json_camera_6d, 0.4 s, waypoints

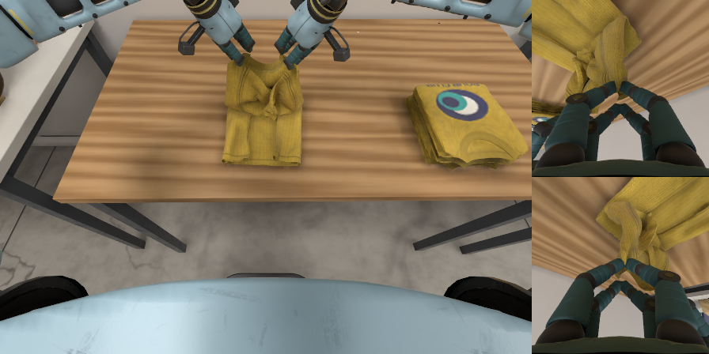R 55 -272 517, -29 8 95, -72 64 -28, 0, tips 18 -2 131, 19 14 131, -19 5 132, -19 -4 133. L -57 -280 521, 32 11 94, -65 -70 30, 0, tips 18 6 132, 19 -10 132, -19 -5 132, -19 5 133. Base. Head 0 62. Camera 494, 0 -47 -88
{"right": {"position": [0.055, -0.272, 0.517], "rotation": [0.634, 0.763, 0.130, -0.716, 0.642, -0.275], "gripper": 0.000, "thumb": [0.018, -0.002, 0.131], "index": [0.019, 0.014, 0.131], "middle": [-0.019, 0.005, 0.132], "ring": [-0.019, -0.004, 0.133]}, "left": {"position": [-0.057, -0.280, 0.521], "rotation": [-0.689, 0.708, 0.154, -0.650, -0.698, 0.300], "gripper": 0.000, "thumb": [0.018, 0.006, 0.132], "index": [0.019, -0.010, 0.132], "middle": [-0.019, -0.005, 0.132], "ring": [-0.019, 0.005, 0.133]}, "base": [0.000, 0.000, 0.000], "head": [0.001, 1.082]}

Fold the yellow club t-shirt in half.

{"right": {"position": [0.051, -0.220, 0.500], "rotation": [0.639, 0.745, 0.193, -0.711, 0.667, -0.223], "gripper": 0.000, "thumb": [0.018, 0.025, 0.113], "index": [0.019, -0.026, 0.104], "middle": [-0.019, -0.033, 0.100], "ring": [-0.019, 0.037, 0.098]}, "left": {"position": [-0.059, -0.229, 0.504], "rotation": [-0.687, 0.693, 0.219, -0.647, -0.720, 0.250], "gripper": 0.000, "thumb": [0.018, -0.024, 0.113], "index": [0.019, 0.031, 0.102], "middle": [-0.019, 0.036, 0.100], "ring": [-0.019, -0.036, 0.099]}, "base": [0.000, 0.000, 0.000], "head": [0.001, 1.082]}
